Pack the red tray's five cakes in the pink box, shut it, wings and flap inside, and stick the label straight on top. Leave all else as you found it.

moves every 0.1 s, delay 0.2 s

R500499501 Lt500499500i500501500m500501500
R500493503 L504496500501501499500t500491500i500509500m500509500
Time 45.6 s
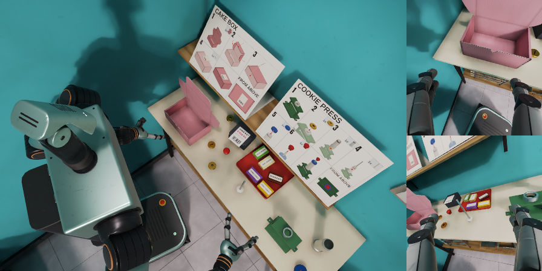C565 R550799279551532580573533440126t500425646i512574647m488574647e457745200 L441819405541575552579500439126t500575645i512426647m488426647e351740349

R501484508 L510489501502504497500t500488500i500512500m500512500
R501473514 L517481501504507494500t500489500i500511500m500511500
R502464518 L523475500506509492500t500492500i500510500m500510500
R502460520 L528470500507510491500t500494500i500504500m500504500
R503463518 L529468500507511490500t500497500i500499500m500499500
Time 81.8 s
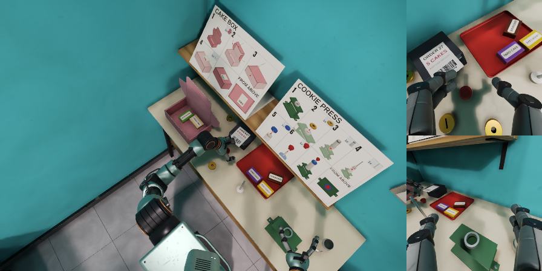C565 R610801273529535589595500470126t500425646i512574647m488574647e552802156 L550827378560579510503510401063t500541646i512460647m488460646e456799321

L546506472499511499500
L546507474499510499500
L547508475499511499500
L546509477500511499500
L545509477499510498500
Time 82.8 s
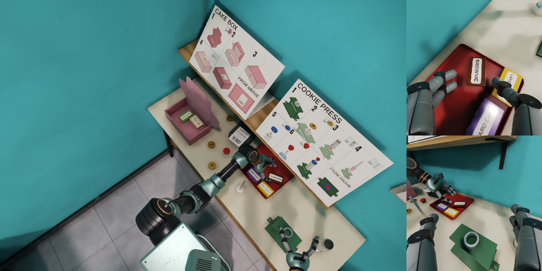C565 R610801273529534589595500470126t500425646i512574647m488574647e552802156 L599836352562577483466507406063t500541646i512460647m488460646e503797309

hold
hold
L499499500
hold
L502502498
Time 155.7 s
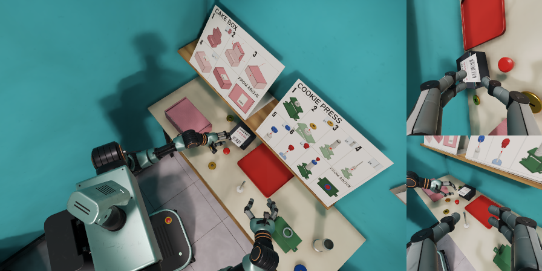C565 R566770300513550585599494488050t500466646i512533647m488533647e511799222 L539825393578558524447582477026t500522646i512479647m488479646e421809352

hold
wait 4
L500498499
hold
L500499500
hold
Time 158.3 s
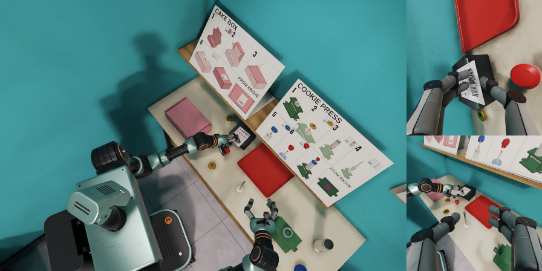C565 R566770300513550585599494488050t500466646i512533647m488533647e511799222 L553835395579556525446583483016t500516645i512484647m488483646e434809349

Lt500496500i500505500m500505500
Lt500496500i500505500m500505500
Lt500496500m500505500
Lt500500501i500501499m500505500
Lt500498499i500504498m500502499
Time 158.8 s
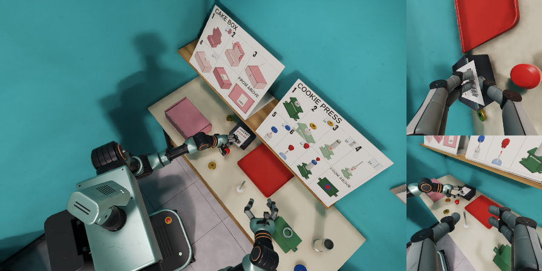C565 R566770300513550585599494488050t500466646i512533647m488533647e511799222 L552835395579556525446583483004t500511645i512490647m488490647e434809349

Lt500495497i500507497m500504497
Lt500491496i500508497m500506497
Lt500491496i500509497m500507497
hold
hold
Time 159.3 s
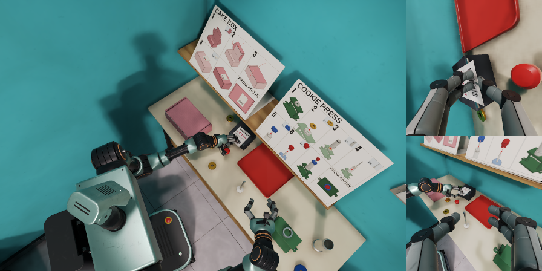C565 R566771300513550585599494488050t500466646i512533647m488533647e511799222 L553834395579556525446583483001t500510645i512491647m488492646e434809349

L495497495
L490492491
L487485488
L488476487
L489465485499502500500
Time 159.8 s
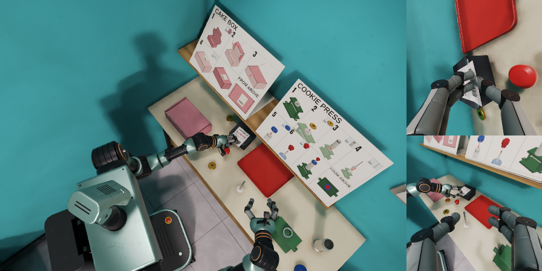C565 R566771300513550585599494488050t500466646i512533647m488533647e511799222 L551833393579556525446583483000t500508644i512493647m488493646e432809348

L490457481498504500500m500506498
L497456478496509501500
L504459476494514501500
L508460476494517501500
L510463476494518502500
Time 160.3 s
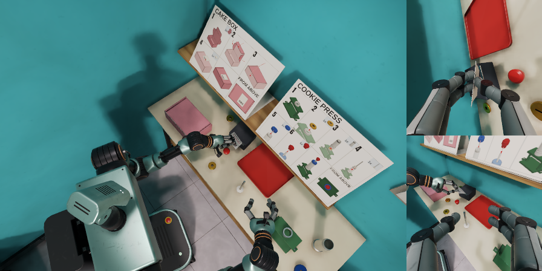C565 R566770300513550585599494488050t500466646i512533647m488533647e511799222 L546815384580557518445582484000t500507644i512494646m488494646e430810347

L510466478494517502500
L508471481494514501500
L505479486495511501500
L503485490497508501500
L501492495
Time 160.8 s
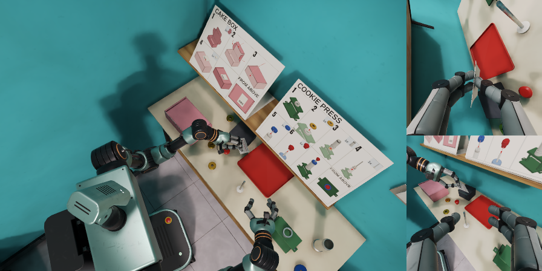C565 R566771300513550585599494488050t500466646i512533647m488533647e511799222 L552797372579560489439579492000t500507644i512494646m488494646e442805356

L500496498
hold
hold
hold
B500500505
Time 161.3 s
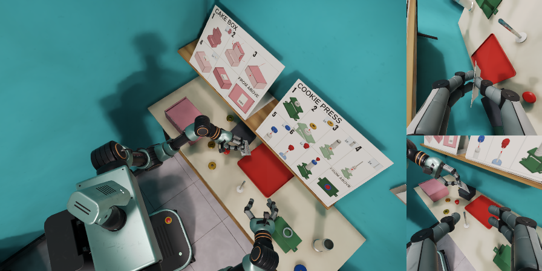C565 R566770300513550585599494488050t500466646i512533647m488533647e511799222 L553793369578560482438578495000t500507644i512494646m488494646e446803357

B499500515
B498499527
B497499537
B497499547
B496498556
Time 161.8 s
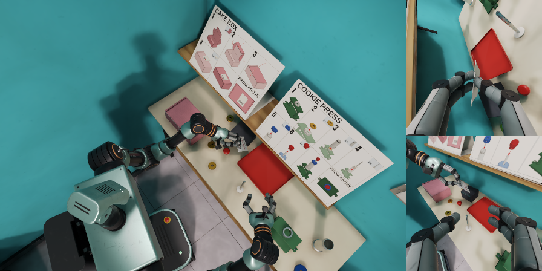C565 R564771307508550586600494493050t500466646i512533647m488533647e512799226 L547793375579560486438578491000t500507644i512494646m488494646e442803358

B495498564
B495498570
B495498575
B495497578
B494497580
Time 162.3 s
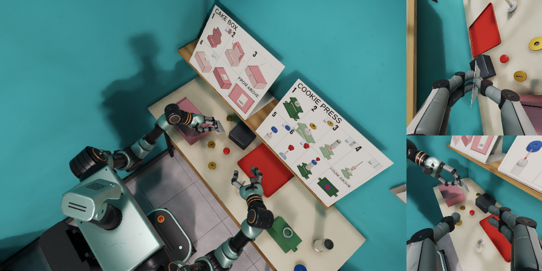C565 R550770335489550586599494516050t500466646i512533647m488533647e519799243 L518793397580560504442578477000t500507644i512494646m488494646e421803357

B494497579
B495498577
B495498575
B495498570
B496498564
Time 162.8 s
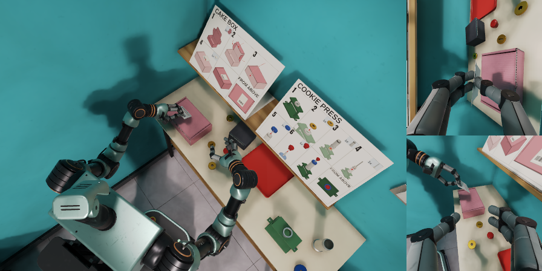C565 R524770365464550579589494544050t500466646i512533647m488533647e521799268 L475793415575560527451578461000t500507644i512494646m488494646e394803348

B496498555
B497499547
B497499539
B498499529
Lm500506497 B499499517
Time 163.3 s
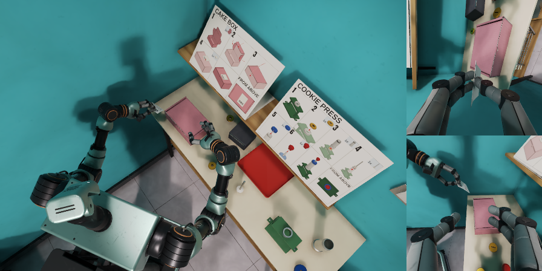C565 R500770382448550569578494563050t500466646i512533647m488533647e518799287 L442793420567560543461578452000t500507644i512494646m488494646e376803337

hold
hold
hold
hold
hold
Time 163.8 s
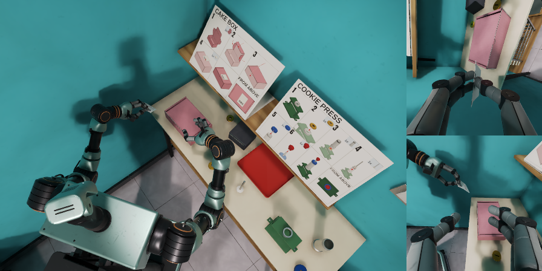C565 R495771385445550567575494566050t500466646i512533647m488533647e516799292 L435793421565560546463578450000t500507644i512494646m488494646e372803333

R503507505501501498500 L508502501499502499500
R508517513502501496500 L519507503498505499500
R513526521503502494500 L531511506498508498500
R516533526503503493500 L539514509497510498500
R517536528504503492500 L544515510496511498500
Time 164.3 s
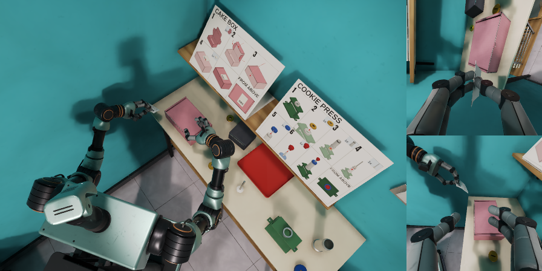C565 R497775388448551568575490565050t500466646i512533647m488533647e515800292 L441795422568560541461578451000t500507644i512494646m488494646e376803334

R518536528504503491500 L544515510496511497500
R518537529504503491500 L545515509496512497500
R517536529504503491500 L544515507497511497500
R515532526504503492500 L544515504497510497500
R514528522503503493500 L544514501497509498500
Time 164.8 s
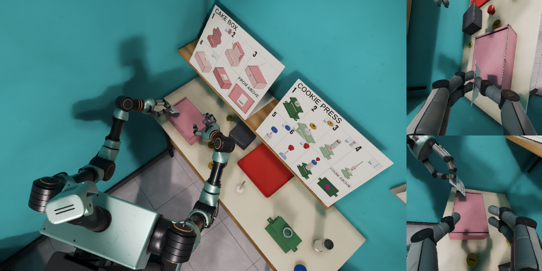C565 R507796405459553574576475560050t500466646i512533647m488533647e509801293 L465804428578559521455576454000t500507644i512494646m488494646e393796343

R511521516503502495500 L540511498498508498500
R506512510502502496500 L532509496499506499500
R502505504 L523506495499504499500
L516503496
L507501497500501500500
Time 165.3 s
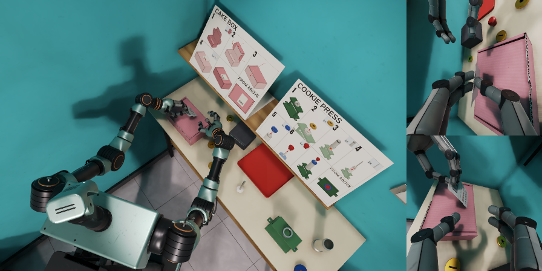C565 R513808415467553578575464556050t500466646i512533647m488533647e507800297 L486812428582557506451576458000t500507644i512494646m488494646e405784351

hold
hold
hold
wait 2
L498499499
R499499500
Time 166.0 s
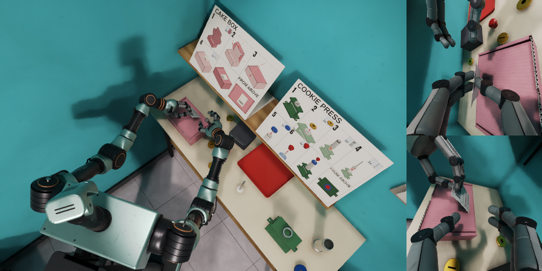C565 R513808415467553578575464556050t500466646i512533647m488533647e506800297 L489812427582556505450576458000t500507644i512494646m488494646e407782352

L498499499
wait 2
L495505499500499500500
L491513500500498500500
L489518498500498499500
L489519496500498499500t500495498m500507497
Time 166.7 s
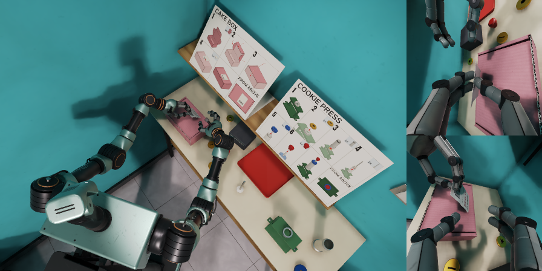C565 R513808415467553578575464556050t500466646i512533647m488533647e506800297 L488814427582557505450576458000t500507644i512494646m488494646e406782352

L490520494
L491518493
L493515494
L495511495
L497506497
